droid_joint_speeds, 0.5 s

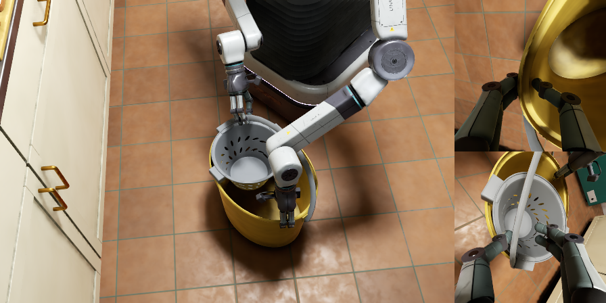R joints 32 9 -62 92 3 -43 40, 519 145 364, 35 57 -74, 80 23 56, 35, tips 0 -36 146, 12 15 147, -12 15 147. L joints 51 38 -54 69 32 -58 82, 662 438 267, 15 18 -97, -63 -73 -24, 4, tips 0 11 145, 12 -9 147, -12 -11 147. Torso joints 23. Camera 1177 786 1645, -35 -40 -85, -69 72 -5

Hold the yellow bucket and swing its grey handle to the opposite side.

[0.01, -0.04, 0.08, 0.01, 0.09, -0.08, 0.08, 0.80, 0.000, 0.000, 0.000, 0.000, -0.015, 0.000, 0.000, -0.014, 0.000, 0.00, 0.00, 0.00, 0.00, 0.00, 0.00, 0.00, 1.00, 0.000, 0.000, 0.000, 0.000, 0.000, 0.000, 0.000, 0.000, 0.000, 0.000]
